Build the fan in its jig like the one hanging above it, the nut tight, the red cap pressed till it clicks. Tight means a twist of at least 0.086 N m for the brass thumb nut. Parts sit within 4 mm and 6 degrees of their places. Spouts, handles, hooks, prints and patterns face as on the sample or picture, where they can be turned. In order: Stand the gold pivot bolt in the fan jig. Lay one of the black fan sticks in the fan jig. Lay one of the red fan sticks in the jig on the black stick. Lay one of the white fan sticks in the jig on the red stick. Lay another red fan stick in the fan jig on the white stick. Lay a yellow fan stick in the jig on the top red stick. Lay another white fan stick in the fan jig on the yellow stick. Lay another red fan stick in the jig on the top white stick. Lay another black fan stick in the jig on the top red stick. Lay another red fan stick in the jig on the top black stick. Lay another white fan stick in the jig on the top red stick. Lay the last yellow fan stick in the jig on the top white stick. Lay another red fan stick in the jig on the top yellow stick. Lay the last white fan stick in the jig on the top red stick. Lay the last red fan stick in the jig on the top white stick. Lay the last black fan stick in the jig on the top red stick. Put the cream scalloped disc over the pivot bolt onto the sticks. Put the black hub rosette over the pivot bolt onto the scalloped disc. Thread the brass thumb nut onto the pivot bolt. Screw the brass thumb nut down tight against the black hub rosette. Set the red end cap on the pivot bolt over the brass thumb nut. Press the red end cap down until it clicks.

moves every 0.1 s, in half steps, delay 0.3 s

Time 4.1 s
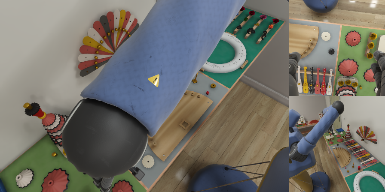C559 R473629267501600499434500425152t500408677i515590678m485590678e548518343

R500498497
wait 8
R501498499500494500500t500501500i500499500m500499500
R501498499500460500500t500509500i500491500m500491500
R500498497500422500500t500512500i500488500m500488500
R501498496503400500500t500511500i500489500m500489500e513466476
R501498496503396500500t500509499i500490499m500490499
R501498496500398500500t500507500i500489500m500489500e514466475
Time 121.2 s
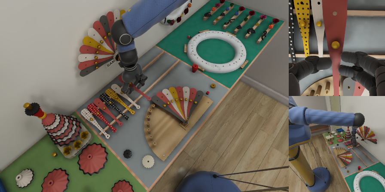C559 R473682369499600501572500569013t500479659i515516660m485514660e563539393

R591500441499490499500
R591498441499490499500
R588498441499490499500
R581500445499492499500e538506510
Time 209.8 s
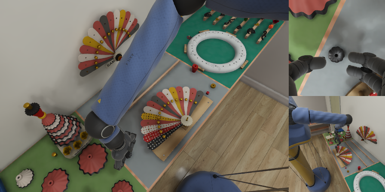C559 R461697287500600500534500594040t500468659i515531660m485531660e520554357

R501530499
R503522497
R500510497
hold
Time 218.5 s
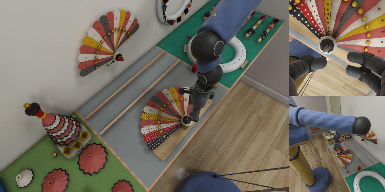C559 R543672331499600499528501596037t500469659i515529660m485529660e606535405

R569498581501558499500e633484492
R569498581501558499500e627484487
R570498582501558499500e622486481
R570498582501558499500e615488477
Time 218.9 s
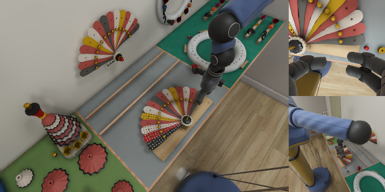C559 R558672349500600499565501576037t500469659i515529660m485529661e633531406

R569500581503558500500e609488474
R562514574503552500500e588496475
R555532564501546499500e561508479
R538554544500532500500e528514489
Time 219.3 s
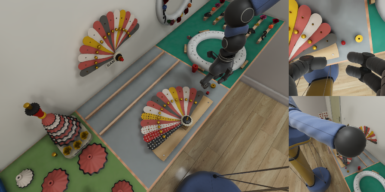C559 R573672367500600499591500542037t500469659i515529660m485529661e658528402

R520570523500518500500
R507576507
R503572500
R501554496
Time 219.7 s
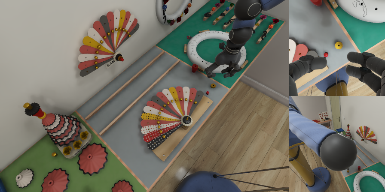C559 R584679380500600499599500510037t500469659i515529660m485529661e671529398

R501532496e497526497
R500514497
hold
hold
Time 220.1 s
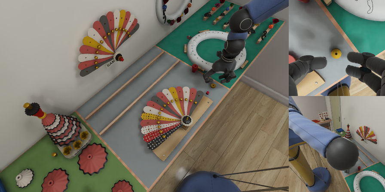C559 R586694382501600499600500507037t500469659i515529660m485529661e666536399

hold
hold
hold
R500496497
hold
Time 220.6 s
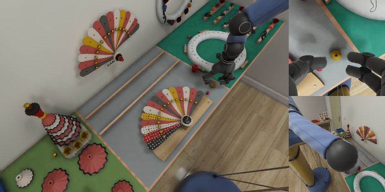C559 R585696382500600500600500507037t500469659i515529660m485529661e666538398

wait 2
R500506497
R499518496503500500500
R499528496
R501530496
R500526497
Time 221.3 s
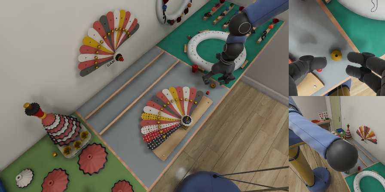C559 R585697382500600500600500508037t500469659i515529660m485529661e666538398

R500520497
R500510497
hold
hold
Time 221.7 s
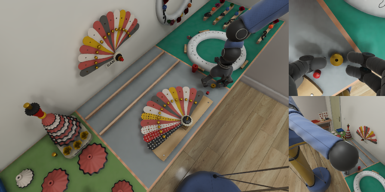C559 R585703381500600501600500507037t500469659i515529660m485529661e663541399

hold
Rt500505500i500494500m500494500
hold
Rt500505500
Rt500503500i500494500m500494500
Rt500502500i500495500m500494500
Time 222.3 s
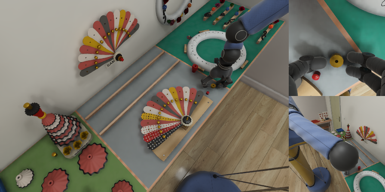C559 R585705381500600501600500508036t500470659i515528660m485528660e662542399

Rt500502500i500494500
Rt500503500i500494500m500494500
Rt500504500i500494500m500494500
Rt500501500i500498500m500494500
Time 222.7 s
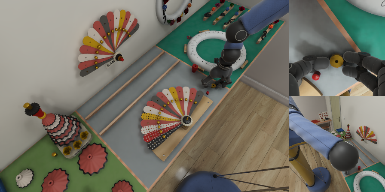C559 R585705381500600501600500508023t500475659i515521661m485521661e662542399

Rt500501499i500498499m500499499
Rt500503498i500497498m500498498
Rt500505497m500497497
Rt500504498m500498498
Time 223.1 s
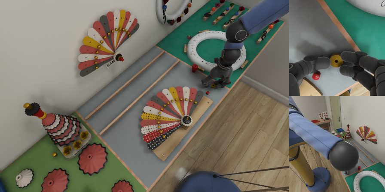C559 R585704381500600501600500507017t500476660i515517661m485516661e662542399

hold
Ri500497498
hold
hold
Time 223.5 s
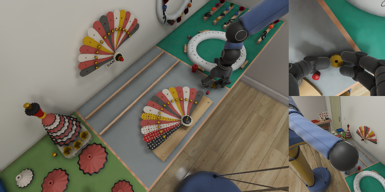C559 R585704381500600501600500507017t500477659i515517661m485516661e662542399

R500486497
R500470497
R500448497m500497499
R500428497
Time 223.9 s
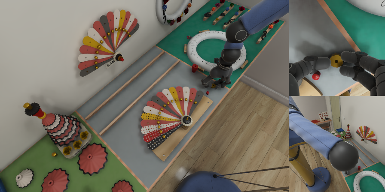C559 R585704381500600501600500508017t500477659i515517661m485517660e662542399

R500412497e533456496
R496404493500498500500t500504498i500496498
R483408477499484499500
R469424457499468499500
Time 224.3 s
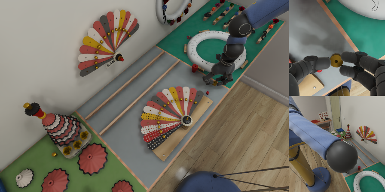C559 R585695381500600501600500508017t500477659i515517661m485516660e667538398

R451450436499452499500
R441476420499440499500e428500524
R435492412499434499500
R437496413499434499500
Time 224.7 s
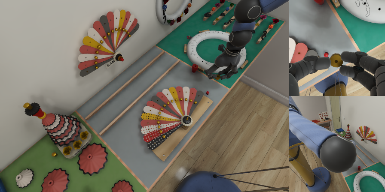C559 R582677377499600501598501519017t500477659i515517661m485516660e671530398

R437498411499434499500
R438496409499434501500e399514515
R438496412499434501500e395514511
R437496413499432501500e391514506
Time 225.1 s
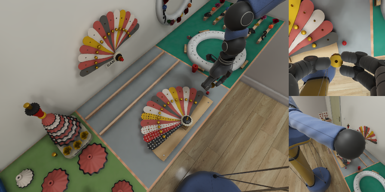C559 R570674361500600500580500560017t500477659i515517661m485516660e653532403

R437498413499434501500e388518501
R437498413499436501500e387516496
R444500418499440501500e395518491
R451502428500446503500e405514487
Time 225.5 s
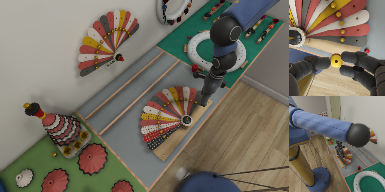C559 R557674343499600499543501590017t500477659i515517661m485516660e628535406

R468506450500462503500e441514488
R480508469499478501500e472516491
R493506487
R499502496500498500500
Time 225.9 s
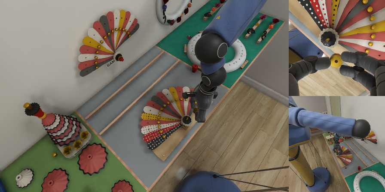C559 R544675327499600498501502600017t500477659i515517661m485516660e604538404

hold
hold
R480500494
R465500493
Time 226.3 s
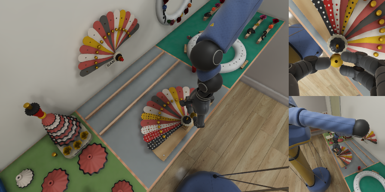C559 R542676323499600498490502600017t500477659i515517661m485516660e599540403

R468500493
R483500494
R494506497
R501510499
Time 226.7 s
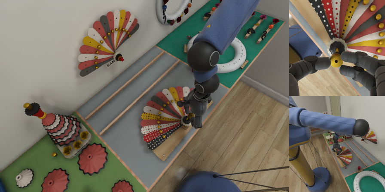C559 R538677323499600498490502600017t500477659i515517661m485516660e595541403

R501508499
hold
hold
hold
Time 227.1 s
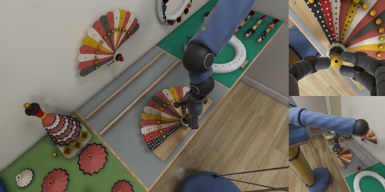C559 R536678323499600498490502600017t500477659i515517661m485516660e594542402

R500506497
R500514497
R501518496
R500516497
R500510497
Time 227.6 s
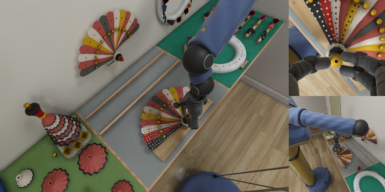C559 R536679323499600498490502600017t500477659i515517661m485516660e594543402

hold
R500498497
hold
hold
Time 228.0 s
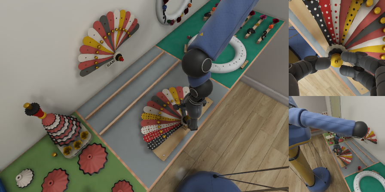C559 R536683323499600498490502600017t500477659i515517661m485516660e594546401

hold
R500500497
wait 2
R500498497503500500500t500505498i500495497m500495497
R500498497504506499500
R500498497503540497500
R500498497501576499500e503510497
R501498496500594500500
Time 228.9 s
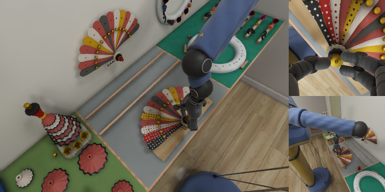C559 R536683323499600499491501600017t500477658i515517661m485516660e593546401

R501498496500598500500
R503498497500600500500
R500498497503600500500e514518500
R500498497503586500500
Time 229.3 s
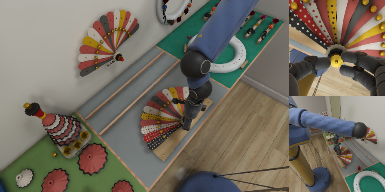C559 R536683323500600500543501590017t500477659i515517660m485516660e593548401

R500498497500562500500
R500498497500542500500
R500498497500534500500
R500498497500532500500
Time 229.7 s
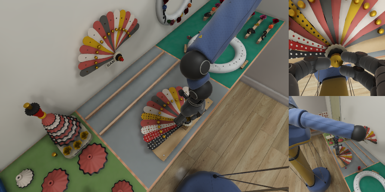C559 R536683323500600500589500546017t500477659i515517660m485516660e596552400

R501498496500532500500e506502500
R501498496501536499500
R500498497501556499500
R500498497500580500500
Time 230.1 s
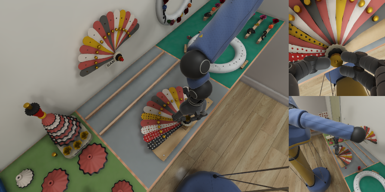C559 R536683323500600500598500522017t500477659i515517660m485516660e598554400

R501498496500576500500e520514500
R500498497500556500500
R500498497500538500500
R500498497500532500500
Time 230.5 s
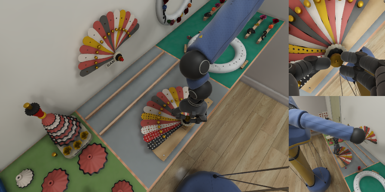C559 R536683323500600500597500477017t500477659i515517660m485516660e599555400

R500498497500532500500e506500500
R500498497500534500500
R499498496500542500500
R500498497500564500500
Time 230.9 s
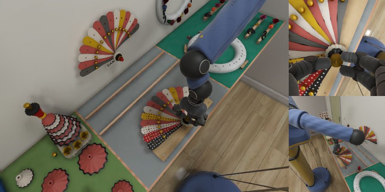C559 R536683322500600500587500450017t500477659i515517660m485516660e600557400

R500498497500586500500
R500498497500596500500e516512499
R500500497500598500500
R500498497500598500500
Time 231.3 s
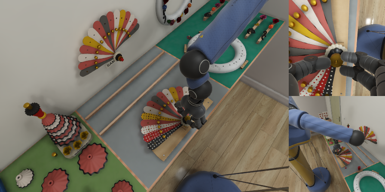C559 R536683322500600499561499421017t500477659i515516660m485516660e601559399

R500498497500600500500e517514497
R500500497500584500500
R500498497500556500500
R500498497501538501500
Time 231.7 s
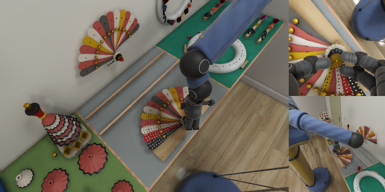C559 R536683322500600499494499400017t500477659i515516660m485516660e604562399

R499500496501534501500
R499498496500534500500
R500498497500532500500
R500498497500538500500e510502501
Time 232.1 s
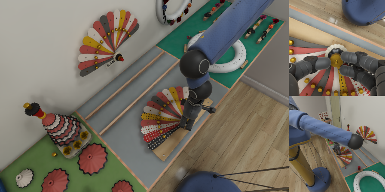C559 R536683322500600500456500410017t500477659i515516660m485516660e605564398

R500498497500560500500
R500498497500584500500
R500498497500596500500e518512499
R500500497501600501500
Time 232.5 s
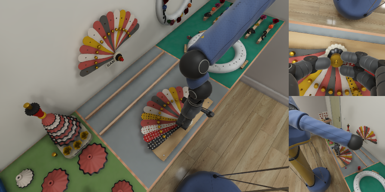C559 R536683322500600500433500426017t500477659i515516660m485516660e605565398

R499500499501600501500e517510500
R500498497500598503500
R501498499499598501500
R501498499500598500500e517512497
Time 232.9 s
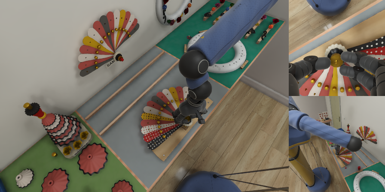C559 R536683322500600500401500486017t500477659i515517660m485516660e607568397

R500500497500584500500
R500500497501548501500
hold
hold
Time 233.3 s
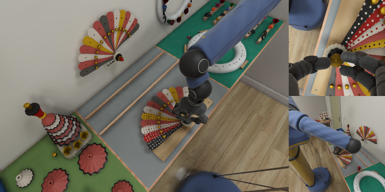C559 R536683323500600500416500554017t500477659i515517660m485516660e609570396

R499498499500500500500t500504499m500496498
Rt500502499i500498499m500498499
Rt500499500i500501500m500501500
Rt500498500i500502500m500502500
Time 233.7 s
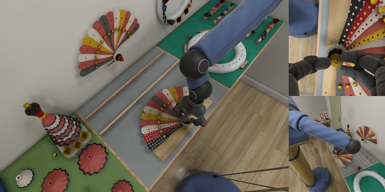C559 R536683323500600500423500564017t500477659i515517660m485516660e610571396

Rt500496500i500504500m500504500
Rt500495500i500505500m500505500
Rt500499500i500505500m500506500
Rt500501500i500504500m500504500
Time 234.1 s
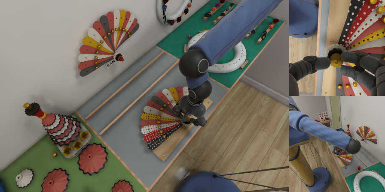C559 R536683323500600500423500564019t500476658i515518660m485517660e610571396

R500498497500498500500
R501498499500468500500
R501498499500430500500t500501500e500484506
R501498499501406499500
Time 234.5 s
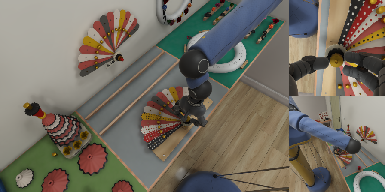C559 R536683323500600500423500564027t500474658i515523660m485523660e610571396

R500498500501400499500
R500498500500402500500
R500496500500402500500e501482507
R501496499500402500500
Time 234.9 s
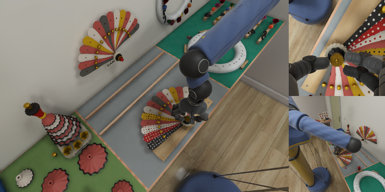C559 R536684323500600500402500519026t500475658i515524660m485523660e609569397

R499498499500400500500
R499498499501400499500e494484506
R499498499501400499500
R497496497501402499500
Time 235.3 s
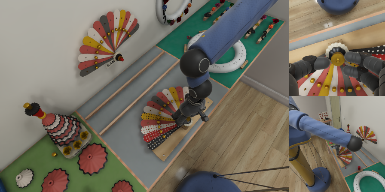C559 R536683323499600499413499450026t500475658i515524660m485523660e608566398

R497498497500402500500e496484504
R497498497500400500500
R497498497501402499500
R499498496501402499500e490484504
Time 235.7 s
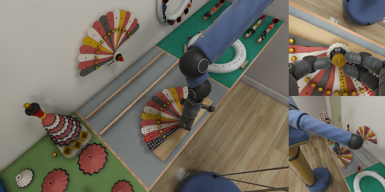C559 R536684324500600500468500405026t500475658i515524660m485523660e605564398

R497496497500400500500
R497496497500400500500
R501498496501402499500e490482504
R500498494501402499500
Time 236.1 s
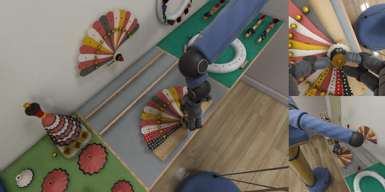C559 R535684324500600500539500408026t500475658i515524660m485523660e602560399

R499498496501400499500
R499498496499400499500
R501496496500400500500e493478504
R501496496500402500500
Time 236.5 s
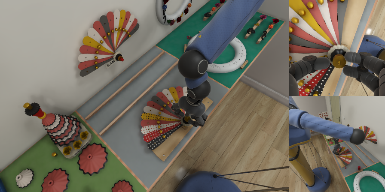C559 R535684323500600500590500456026t500475658i515524660m485523660e599557400

R499496496500402500500
R501498496501400499500
R501498496501400499500e489482503
R501498496500402500500
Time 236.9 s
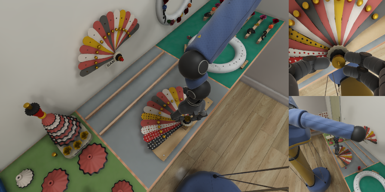C559 R535683323500600500597500526026t500475658i515524660m485524660e596553400

R500498494500402500500
R503498497500400500500e491476503
R500496497501400499500
R501496499501402499500
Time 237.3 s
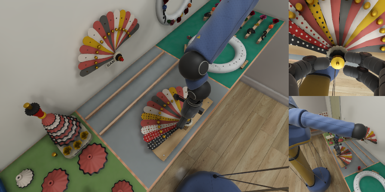C559 R535684323500600500556500583026t500475658i515524660m485524660e593550400

R503498497500402500500
R503498497499426499500
R503498497500464500500
R500498497500492500500
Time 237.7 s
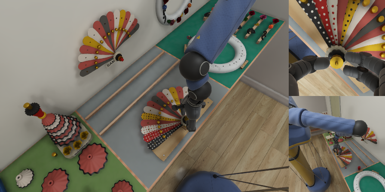C559 R535684323500600501488499599026t500475658i515524660m485524660e589545401

R500498497
Rt500501500i500499500m500499500
R501502496t500505500i500495500m500495500
R504512493501500499500
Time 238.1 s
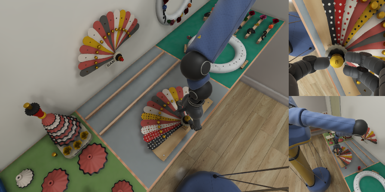C559 R536684322500600500463500593026t500475658i515524660m485524660e589544401

R504512493t500504500i500495500m500495500
R500506494t500498500i500495500m500495500
R499500496500526500500t500499499i500499499m500499499
R499500496500566500500t500502499i500498499m500499499e516514502
